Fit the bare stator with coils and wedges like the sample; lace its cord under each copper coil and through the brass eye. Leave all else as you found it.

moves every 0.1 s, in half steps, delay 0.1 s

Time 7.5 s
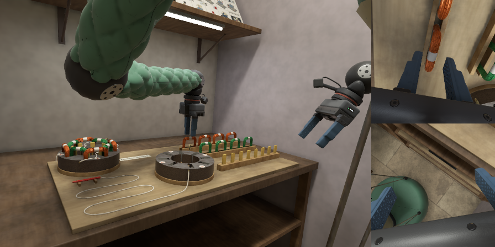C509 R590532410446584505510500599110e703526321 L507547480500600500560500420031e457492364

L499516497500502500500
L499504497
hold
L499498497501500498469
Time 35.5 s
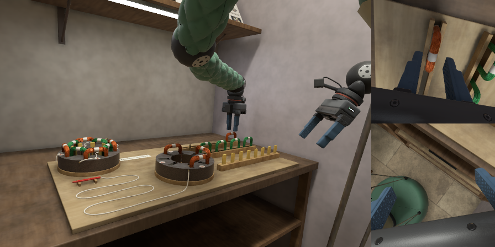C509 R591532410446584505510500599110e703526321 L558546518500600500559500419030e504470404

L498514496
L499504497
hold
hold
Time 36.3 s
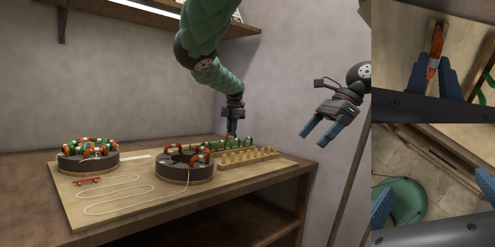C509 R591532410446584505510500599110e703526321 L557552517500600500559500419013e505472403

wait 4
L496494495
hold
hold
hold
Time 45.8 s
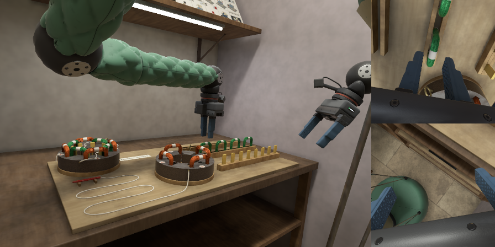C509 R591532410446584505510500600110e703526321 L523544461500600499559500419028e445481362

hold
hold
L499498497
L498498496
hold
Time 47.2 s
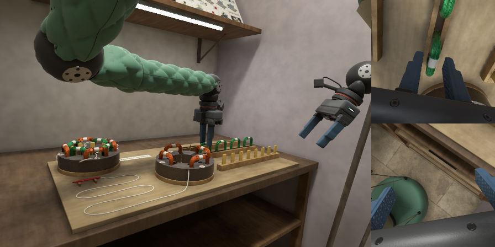C509 R591532410446584505510500599110e704526321 L522551460500600499559500420028e446484360

L499498497502500501472
hold
hold
hold
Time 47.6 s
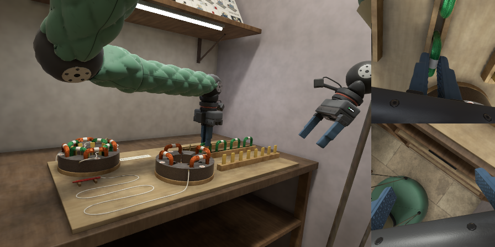C509 R591532410446584505510500599110e704526321 L522552460500600500559500420011e446484360

hold
hold
L499478497
L499458497
L499438497500496500500
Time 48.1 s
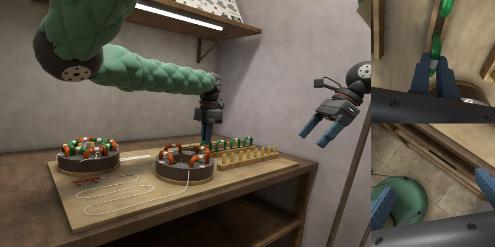C509 R591532410446584505510500599110e704526321 L522549460499600500559501420011e445484360

L499426494498490499500
L497420483500478500500e483478503
L494426469500468500500
L492452447500466500500
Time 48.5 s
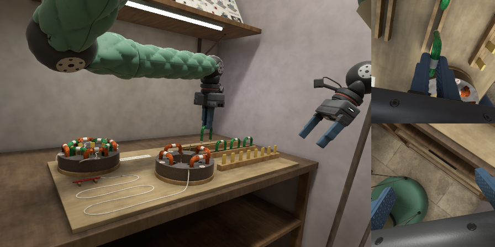C509 R591532410446584505510501600110e704526321 L522534458499600500569501427011e442480361

L492474430500466500500
L491490417498466499500
L491496417499466497500
L489500416500464500500
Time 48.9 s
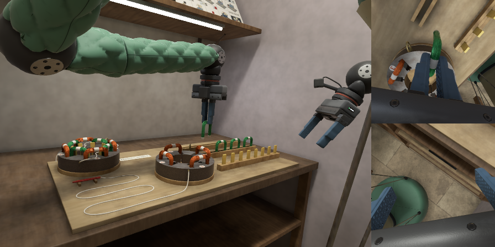C509 R591532410446584505510500600110e704526321 L520529443500600500585500448011e437482351

L491498420500466500500
L490498421500466500500
L490502421500466500500
L493516435498472499500
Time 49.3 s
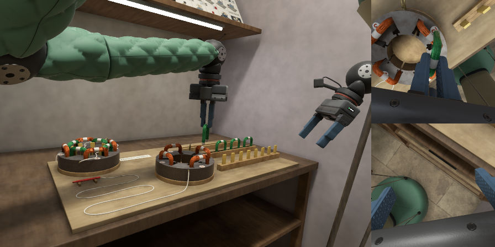C509 R591532410446584505510500599110e703526321 L518529425500600501596500472011e431487337

L496528456498478499500
L497534479499488502500
L502532494e503506495
L503518499e501500503
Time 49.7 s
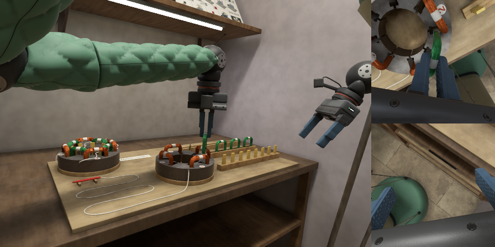C509 R590532410446584505510500599110e703526321 L517536418500600500599500485011e430491327

hold
hold
hold
hold
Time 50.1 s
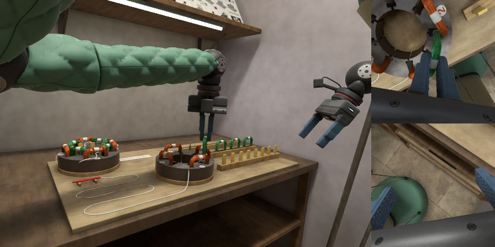C509 R591532410446584505510500600110e703527321 L517537418500600500599500485011e430491327

L499502497
L501508498
L501512498
L501514498
L501518498
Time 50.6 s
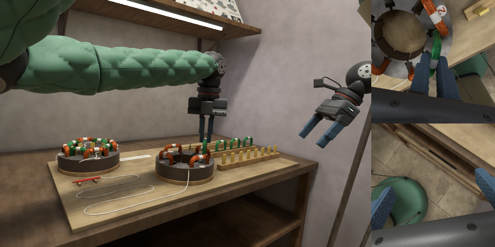C509 R591532410446584505510500599110e703527321 L517539418500600500599500485011e431491327

L502520497
L499520497
L498520499
L500522500
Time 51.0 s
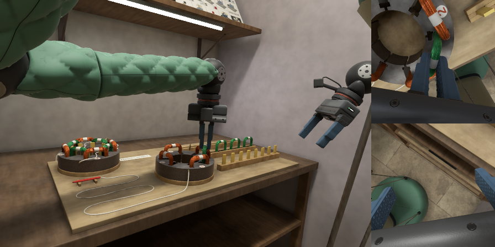C509 R591532410446584505510500599110e703526321 L517544418500600500599500485011e431493326

L501518498
L501510498
L499504497500500500510
L501500496500500500509
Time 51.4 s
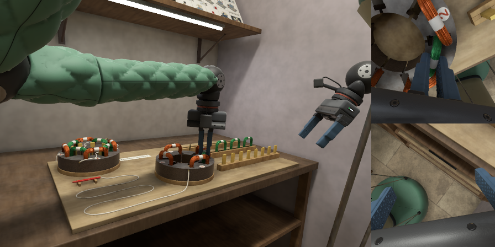C509 R591532410446584505510500599110e703526321 L517548418500600500599500485011e432494325

hold
L501498498
hold
hold
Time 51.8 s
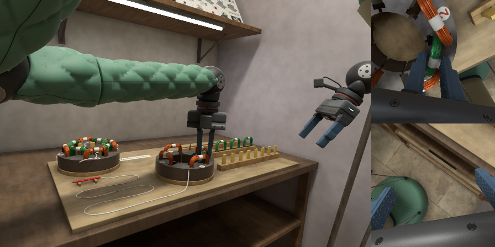C509 R591532410446584505510500599110e703526321 L517549418500600500599500485020e432494325

hold
hold
hold
L502472501500502500508
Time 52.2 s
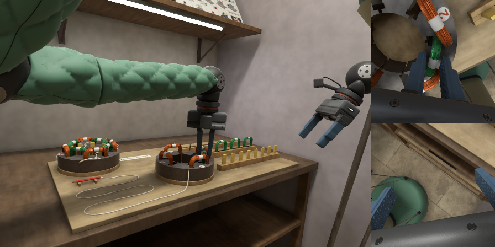C509 R591532410446584505510500599110e703527321 L517549418500600500599500485020e432494325

L504448508500508500500
L516454537501520498500
L530472571500530500500
L538488591500536500500
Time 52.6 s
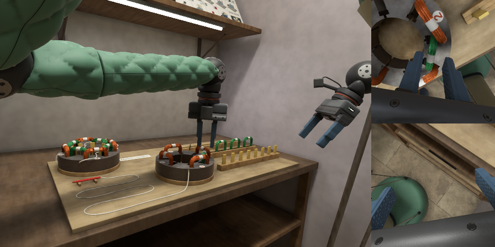C509 R591532410446584505510500599110e703526321 L519542421500600500597500478028e432492330

L538494593500538500500
L538496591500536500500
L538494591502536501500e545476591
L538496591503538499500e547472587
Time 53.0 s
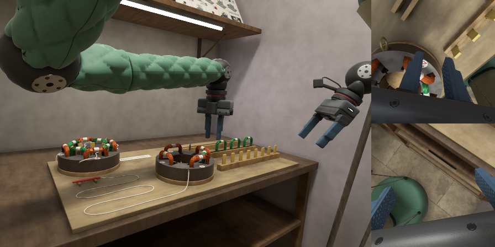C509 R591532410446584505510501599110e703527321 L527540442500600499588499452028e441489350

L537496592503538499500
L534502586500534500500
L531506579500532500500
L524510562503526499500
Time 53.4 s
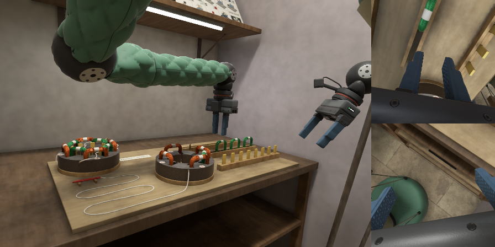C509 R591532410446584505510500599110e704526321 L535541462500600499571500429028e452483368

L516514540503518499500
L508510517503510499500
L502500504
L497496498500500500500
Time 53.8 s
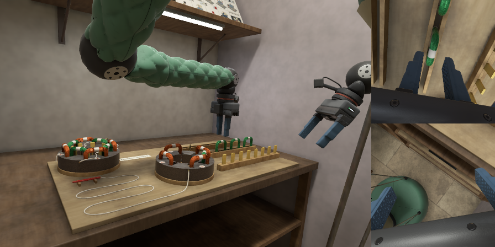C509 R591532410446584505510501600110e703526321 L539544473500600500559500420028e459482375

hold
hold
L499508497
L498526496
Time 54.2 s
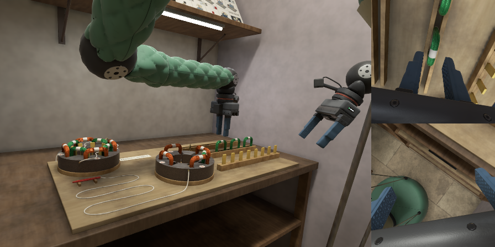C509 R591532410446584505510500599110e703526321 L539544473500600500559500420028e459482375

L498532496
L498528496
L499518497
L499506497
